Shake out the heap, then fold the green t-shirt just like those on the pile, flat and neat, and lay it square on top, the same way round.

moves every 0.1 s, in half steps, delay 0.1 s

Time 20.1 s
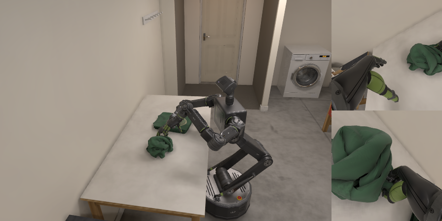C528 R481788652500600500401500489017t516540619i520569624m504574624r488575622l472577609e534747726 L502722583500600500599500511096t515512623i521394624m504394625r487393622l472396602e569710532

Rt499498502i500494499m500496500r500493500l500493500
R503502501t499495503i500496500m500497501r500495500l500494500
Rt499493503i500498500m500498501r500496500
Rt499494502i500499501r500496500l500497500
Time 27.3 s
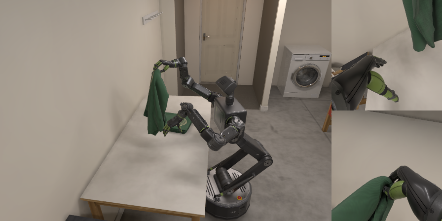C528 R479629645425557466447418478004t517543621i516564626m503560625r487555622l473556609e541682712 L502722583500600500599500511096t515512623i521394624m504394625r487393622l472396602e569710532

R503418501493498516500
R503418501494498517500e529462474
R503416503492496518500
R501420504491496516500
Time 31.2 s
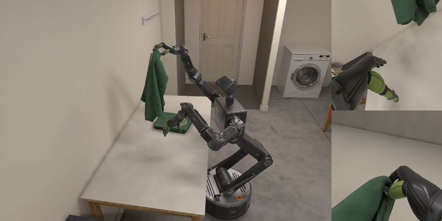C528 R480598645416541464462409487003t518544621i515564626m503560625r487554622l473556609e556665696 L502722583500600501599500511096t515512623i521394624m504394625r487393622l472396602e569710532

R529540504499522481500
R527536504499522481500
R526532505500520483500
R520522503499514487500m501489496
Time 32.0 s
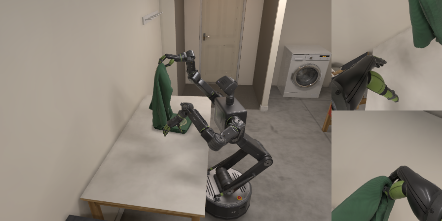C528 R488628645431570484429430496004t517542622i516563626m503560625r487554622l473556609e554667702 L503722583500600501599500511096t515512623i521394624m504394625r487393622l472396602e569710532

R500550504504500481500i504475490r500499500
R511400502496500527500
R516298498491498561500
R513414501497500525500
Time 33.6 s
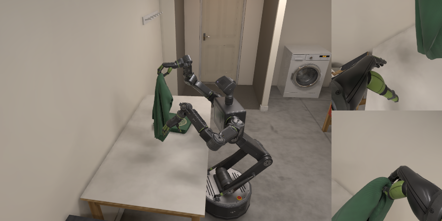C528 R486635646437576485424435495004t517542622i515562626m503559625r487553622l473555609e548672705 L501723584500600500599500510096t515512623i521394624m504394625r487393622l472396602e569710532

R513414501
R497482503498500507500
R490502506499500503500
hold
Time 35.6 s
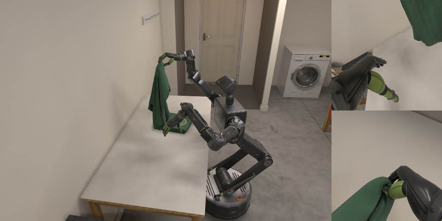C528 R488618646424563483437422497003t517542622i515563626m503559625r487553622l473555609e554666701 L502722583500600501599500511096t515512623i521394624m504394625r487393622l472396602e569710532

hold
hold
hold
hold
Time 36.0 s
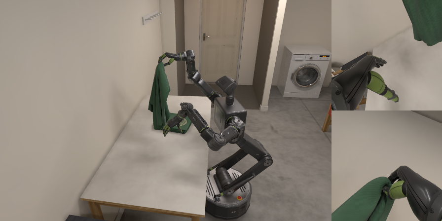C528 R488618646424563483437422497003t517542622i515563626m503559625r487553622l473555609e554666701 L502722583500600501599500511096t515512623i521394624m504394625r487393622l472396602e569710532

hold
hold
hold
hold
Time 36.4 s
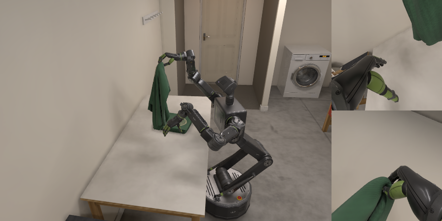C528 R488618646424563483437422497003t517542622i515563626m503559625r487553622l473555609e554666701 L502722583500600501599500511096t515512623i521394624m504394625r487393622l472396602e569710532

hold
hold
hold
hold
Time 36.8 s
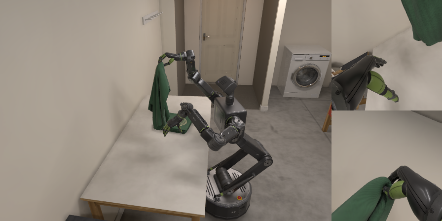C528 R488618646424563483437422497003t517542622i515563626m503559625r487553622l473555609e554666701 L502722583500600501599500511096t515512623i521394624m504394625r487393622l472396602e569710532

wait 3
B500503498
B502511493
B503521486
B505532480
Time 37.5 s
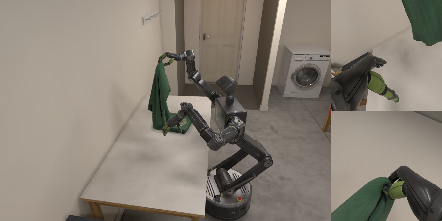C528 R488618646424562483437422498003t517542622i515563626m503559625r487553622l473555609e554666700 L501722583500600500600500509096t515512623i521394624m504394625r487393622l472396602e568710531

B506541474
B508548469
B509553466
B510556463
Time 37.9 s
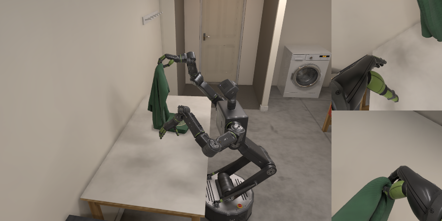C528 R487618637423563490437422503004t517542622i515563626m503559625r487553622l473555609e558666687 L495722573500600501600500501096t515512623i521394624m504394625r487393622l472396602e559710518

B510557463
B510557463
B509554465
R505496502 B508549468
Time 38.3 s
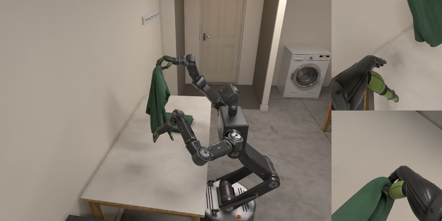C528 R484618627422563499438422510004t517542622i515563626m503559625r487553622l473555609e560666669 L485722563500600501599500489096t515512623i521394624m504394625r487393622l472396602e542710501

B507543472
B506534477
B504525484
B502515491
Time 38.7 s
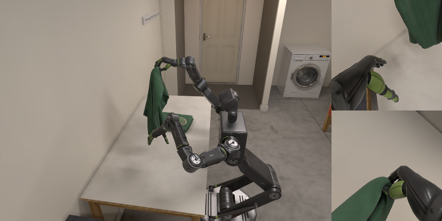C528 R482618620422563505439422515004t516542622i515563626m503559625r487553622l473555609e561666656 L477722556500600501598500481096t515512623i521394624m504394625r487393622l472396602e528710490

hold
hold
hold
hold
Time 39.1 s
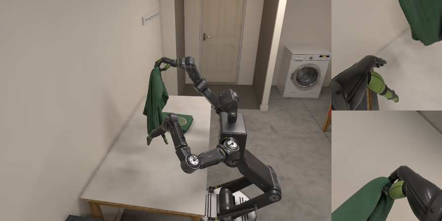C528 R482618620422563506439422516004t516542622i515563626m503559625r487553622l473555609e561666653 L477722556500600500598500480096t515512623i521394624m504394625r487393622l472396602e525710488

hold
hold
hold
hold
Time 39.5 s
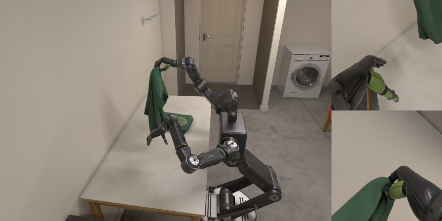C528 R481618619422563506439422515004t516542622i515563626m503559625r487553622l473555609e561666653 L477722555500600501598500481096t515512623i521394624m504394625r487393622l472396602e525710487

hold
hold
hold
hold
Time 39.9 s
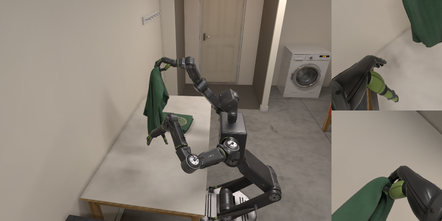C528 R482618620422563506439422515004t516542622i515563626m503559625r487553622l473555609e561666653 L477722556500600500598500481096t515512623i521394624m504394625r487393622l472396602e525710487

hold
hold
L503498501
hold
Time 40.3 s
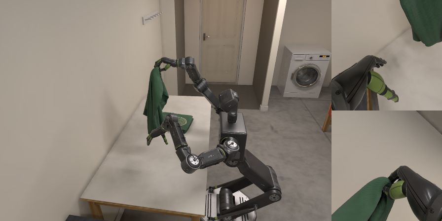C528 R481618619422563506439422515004t516542622i515563626m503559625r487553622l473555609e561666653 L477722556500600501598500481096t515512623i521394624m504394625r487393622l472396602e525710487

hold
hold
hold
hold
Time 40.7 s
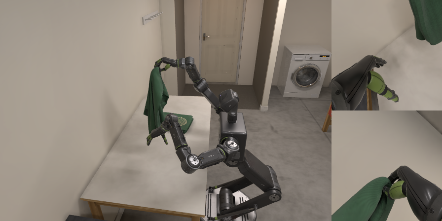C528 R481618619422563506439422515004t516542622i515563626m503559625r487553622l473555609e561666653 L477722555500600501598500481096t515512623i521394624m504394625r487393622l472396602e525710487

hold
hold
hold
hold
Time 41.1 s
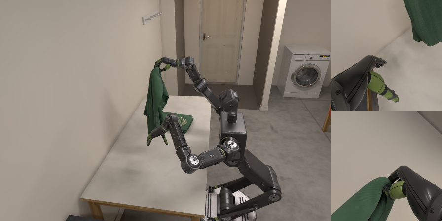C528 R481618619422563506439422515004t516542622i515563626m503559625r487553622l473555609e561666653 L477722555500600501598500481096t515512623i521394624m504394625r487393622l472396602e525710487

hold
hold
hold
hold
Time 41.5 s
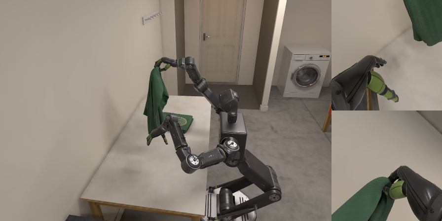C528 R481618619422563506439422515004t516542622i515563626m503559625r487553622l473555609e561666653 L477722555500600501598500481096t515512623i521394624m504394625r487393622l472396602e525710487

hold
hold
hold
hold
hold
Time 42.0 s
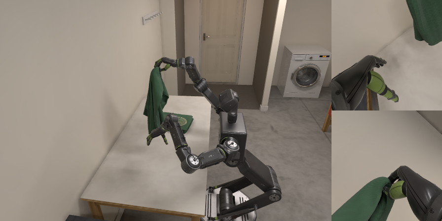C528 R481618619422563506439422515004t516542622i515563626m503559625r487553622l473555609e561666653 L477722555500600501598500481096t515512623i521394624m504394625r487393622l472396602e525710487

hold
hold
hold
hold
R505508490500502500500 L505496492t500499500i500501500m500501500r500501500
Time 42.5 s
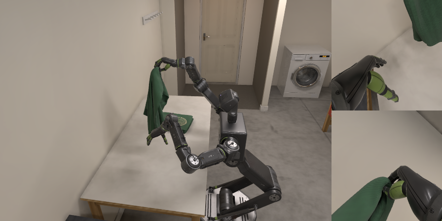C528 R481618619422563506439422515004t516542622i515563626m503559625r487553622l473555609e561666653 L477722555500600501598500481096t515512623i521394624m504394625r487393622l472396602e525710487

R508520477500504500500 L507496480m500501500r500503500l500502501
R511534462501506497500 L509498467t500491503i500506502m500505501
R512544453502506495500 L511500455t500497501i500503501m500504500r500504500l500503502
R513554444502508495500 L513498446r500502500
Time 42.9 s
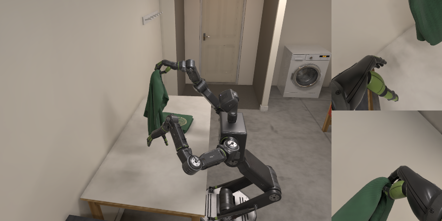C528 R482623615423563508438423517004t516542622i515563626m503559625r487553622l473555609e560667652 L477722551500600500598500481096t515509624i521396625m504395626r488396622l472397603e527711484

R513562444502510495500 L514498441t500499500i500502500m500503500r500504500
R512566448502510495500 L514498443t500492502m500501500l500502501
R511566455502510495500e495502481 L514498447t500496500m500504500r500504500l500503501
R509564462502510495500e500496483 L511496455i500497498l500503501
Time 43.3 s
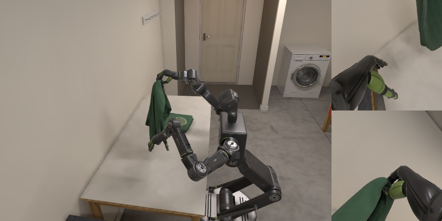C528 R484637602426566514436425519004t516542622i516563626m503559625r487553622l473555609e557669648 L480723538500600501598500481088t515505625i521404627m504400626r488400622l472400604e534714475

R507564469502510495500e502494484 L512496463m500505500r500504500l500501500
R507566478503510492500e497500486 L511498472498500501500t500499499i500496498l500502501
R505566490503510492500e496504491 L508500482t500498500i500501498m500503500r500503500
R501566497499508492500e497504499 L505500492t500492501i500496499
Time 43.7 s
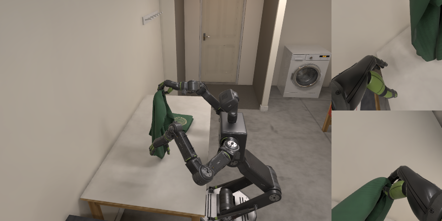C528 R485652595431569521434428522004t516542622i516563626m503559625r487553622l473555609e557668646 L482723529500600500598501480082t515502625i521405627m504405625r488404622l472403605e540715470

R498564507496508491500e500500504 L506502498t500498500i500496498m500502500l500502501
R496564517496508491500e495506510 L505502502i500500499m500501500r500501500
R492564524495508491500 L505506502i500502499m500501500r500501500
R486564531494508490500 L506510500i500504500m500501500r500501500
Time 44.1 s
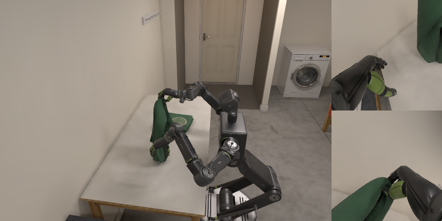C528 R484667595437574524431433527004t516542622i516562626m503559625r487553622l473555609e556669647 L482723528499600500598501480079t515498625i521402626m504407625r488406621l472405607e541716469

R483564534496506489500 L504510500t500499500i500504500r500502500l500501501
R481566540496506489500 L504512500t500494501i500502501m500502500r500501500
R481566544494508490500 L505514502t500499500i500503500r500501500
R478566549495508491500 L505514502t500495500r500501500
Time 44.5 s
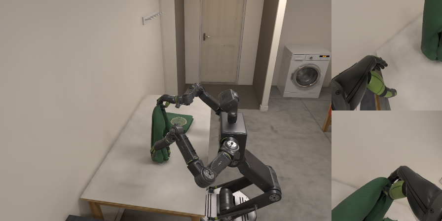C528 R481683602444580524427439532004t516542623i516562626m503559625r487553622l473555609e552675653 L483726528500600500598500481075t515498625i521407626m504408625r488407621l472406607e542717467

R475564551495506491500t504530484 L506516500t500501499i500501499l500501500
R473566551496506489500 L506516500t500497500m500502500
R473566551496508489500 L505514502t500502500i500501500m500501500r500501500l500501500
R475564551496508489500r500499499 L505514502l501502501
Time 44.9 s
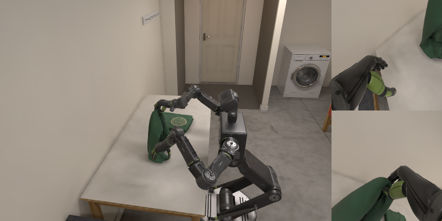C528 R475698613452585523425447539004t516542623i516562626m503559625r487553622l473555609e549683661 L483730528499600500598500481071t515495624i521409625m504409625r488408621l472407608e544719466

R475564551494506490500 L504514500t500501500m500501500r500502500l501503501
R475566551495506491500 L505512502l501501501
R476564548495508491500 L505512502l500499500
R476564544495508491500 L507510502l500499500
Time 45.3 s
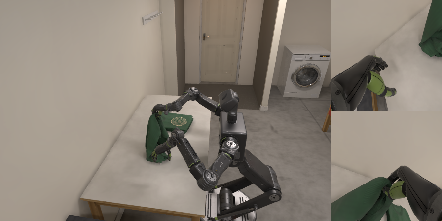C528 R469714624460589523423454544004t516541623i516562626m503559625r487553621l473555609e547690667 L484734528500600500598500481070t515496625i520410625m504410625r488410621l473410609e545720465

R475564542495506491500e490542519 L507508502
R475564542495506493500e490544519 L506508504
R477564541495506493500 L507508506
R477562541495506493500 L507506508l500499500
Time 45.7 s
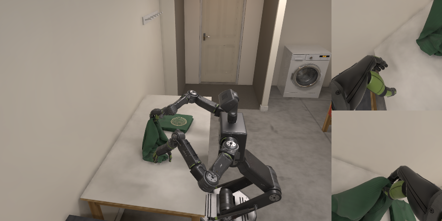C528 R463729633467592521422461550004t516541623i516562626m503559625r487553621l473555609e545699672 L485737528499600500598500481070t515495625i520410625m504411625r488410621l473409609e546721464

R475562542493506494500 L508506510
R475564542493506494500 L509508512
R474564544495506493500 L507508512
R473562542495506493500 L507506512
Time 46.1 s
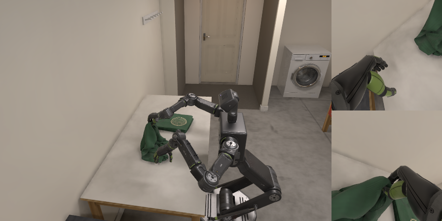C528 R458744642473595518423468555004t516541623i516562626m503559625r487553621l473555609e544707674 L486739530499600500598500481070t515495625i520410625m504411625r488410621l473409609e546721464

R473562542493506494500 L508506514
R473564542493506494500 L508506514
R473562542495506493500 L508504516
R473562541495506493500 L508504516
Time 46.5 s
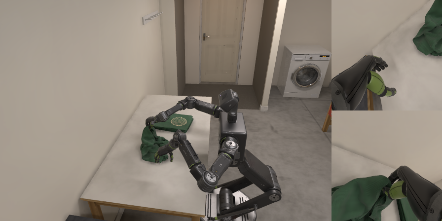C528 R452758651479597515424474559004t516541623i516562626m503558625r487553621l473555609e543714675 L487741532499600500598501481070t515495625i520410625m504411625r488410621l473409609e545722465

R473562541496506495500 L508504516
R476556537496504495500l500499500 L508504516
R478546532496504495500 L508504514
R484534525497504497500i504476491 L506502510
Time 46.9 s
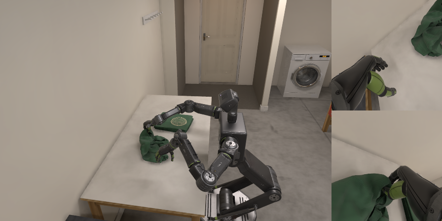C528 R446772660485598513425480563004t516541623i516561626m503558625r487553621l473554609e540722672 L488742536500600500598500481070t515495625i520410625m504411625r488410621l473409609e543722466

R491522516497502499500 L503500507
R497510510
Ri501476490r500499500 L503496503
Rt503532483
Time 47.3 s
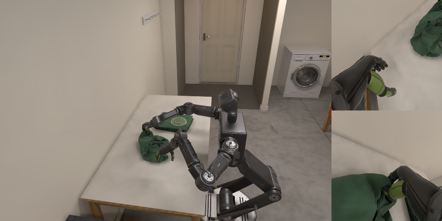C528 R443778663487598512426482565004t517540623i519561626m503558625r487553621l473554609e539725670 L489743537500600500598500481070t515495625i520410625m504411625r488410621l473409609e543722467

hold
R503498503 L503498501
hold
L503498503
L505496502
hold
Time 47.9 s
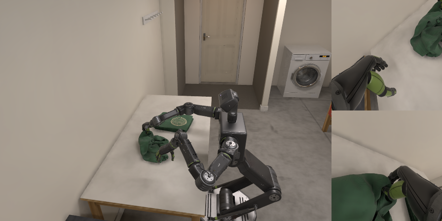C528 R443778664486598512426482564004t517540623i519561626m503558625r487553622l473554609e539725670 L489743537500600500598500481070t515495625i520410625m504411625r488410621l473409609e543722467

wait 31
Rt502527487i501480492m501493497r500502500l499502500
Rt500507496i502494497m501503499r500509501l499508501
Rt498485501i502509499m501513500r500519500l499517501
Rt498479501i501513499m500514500r501515500l500519500
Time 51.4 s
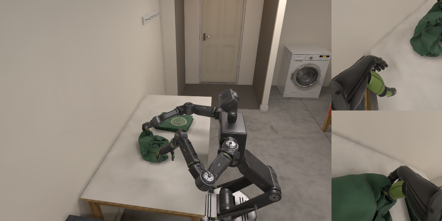C528 R443778664486598512426482564005t517540623i520561626m504560625r487556622l472556609e539725670 L489742537500600500598500481070t515495625i520410625m504411625r488410621l473409609e543722467

Rt498477501i501514499m500513500
Rt499487500i500507500m500506500r500506500l501508499
Rt500497500m500502500
Rt500501500r500504500
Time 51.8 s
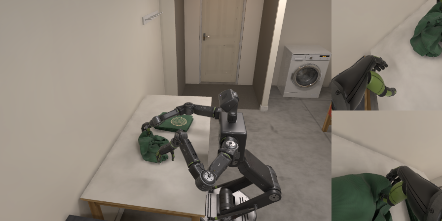C528 R443778664487598512426482565042t515518624i521575625m504575625r488571622l472575610e539725670 L489742537500600500598500481070t515495625i520410625m504411625r488410621l473409609e543722467

R502490499t500497500i500504500m500504500r500506500l500505500
R500480500499502498500t500499500i500501500m500501500r500502500l500502500 Le502492499
R500462500499500498500t500495500i500505500m500505500r500505500l500505500
R503446501497498499500t500499500i500501500m500501500r500502500l500501500
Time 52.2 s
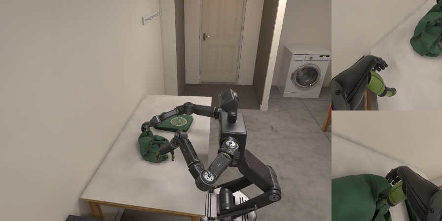C528 R443776663487598512426483565046t515516624i521578625m504578625r487578622l472580609e539724669 L489743537500600500598500481070t515495625i520410625m504411625r488410621l473409609e543721466

R507432508497496497500t500495500i500505500m500505500r500506500l500505500
R513420516496494495500t500499500i500501500m500501500r500501500l500502500
R519416523495492493500t500494500i500506500m500506500r500506500l501503500
R523420526493492494500t500499500i500501500m500501500r500501500l500502500
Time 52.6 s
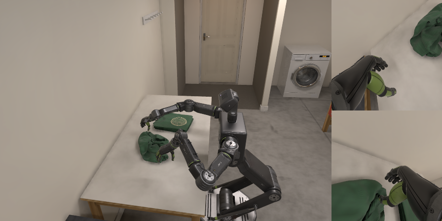C528 R444762665489599509424486563053t515513624i521581625m504581625r487582622l472584609e540717672 L489743537500600500598500481070t515495625i520410625m504411625r488410621l473409609e543721466

R527434526495492493500t500494500i500505500m500505500r500505500l500503500
R530450523496490495500t500499500i500501500m500501500r500500499l500503500
R535464519497488497500t500496500i500504500m500504500r500504500l501501500
R541472518499484496500t500499500i500501500m500501500r500501500l500501500
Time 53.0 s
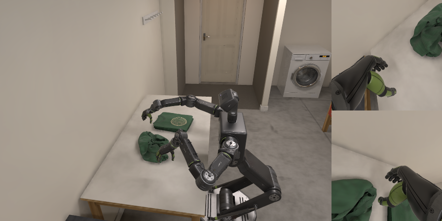C528 R449748670493600505419491558062t515509624i521585625m504585625r487585622l472588609e545710678 L489742537500600500598500481070t515495625i520410625m504411625r488410621l473409609e543721466

R548476520499482496500t500497500i500502500m500502500r500503500l500502499
R555478520499482496500t500499500r500501500l499501500
R561480519499482496500t500498500i500502500m500502500r500502500l500502500
R568480521499482496500t500499500i500501500m500501500r500501500
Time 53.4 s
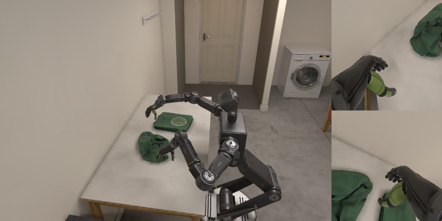C528 R459743673495600504412494548065t515507624i521587625m504587625r487588622l473590609e553708689 L489742537500600500598500481070t515495625i520410625m504411625r488410621l473409609e543721466

R576484520496484495500i500501500m500501500
R583484520496484495500
R587486520499482496500t500499500i500501500m500501500r500501500
R593490520499482496500
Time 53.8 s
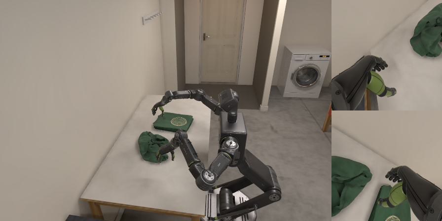C528 R475739677497600501407497536067t515506624i521588625m504588625r487589622l473589609e567709701 L489742537500600500598500481070t515495625i520410625m504411625r488410621l473409609e543721466

R593492518499484496500l499503499
R586492516499486496500
R569496512499488496500
R550498508499492496500
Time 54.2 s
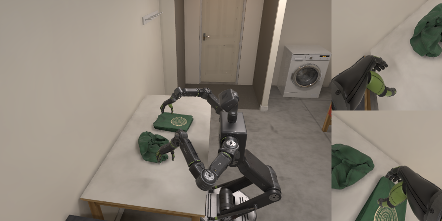C528 R495738681499600501403499524069t514505624i521589625m504589625r487589622l473590609e583711710 L489742537500600500598500481070t515495625i520410625m504411625r488410621l473409609e543721466

R532498505499494498500
hold
hold
hold
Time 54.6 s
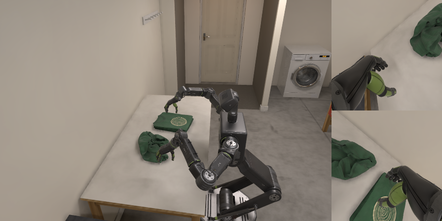C528 R502738682500600500402500520069t514505624i521589625m504589625r487589622l472590609e590713713 L489742537500600500598500481070t515495625i520410625m504411625r488410621l473409609e543721466

hold
hold
R501498497
hold
